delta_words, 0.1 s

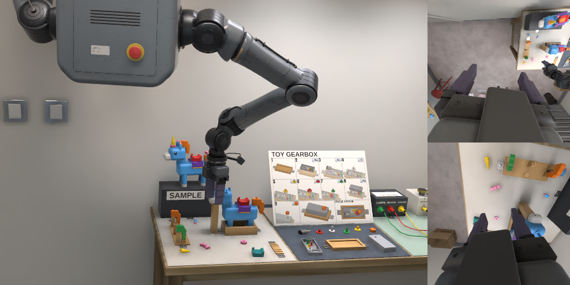R 39 660 1801, -1 100 0, -50 0 87, 54. L -356 247 1919, 0 100 0, 100 0 -3, 94. Base. Camera 838, 1 25 97, 100 -6 0

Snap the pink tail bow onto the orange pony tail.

R left 18 down 54 near 17 ccw 5 L right 0 B500500500
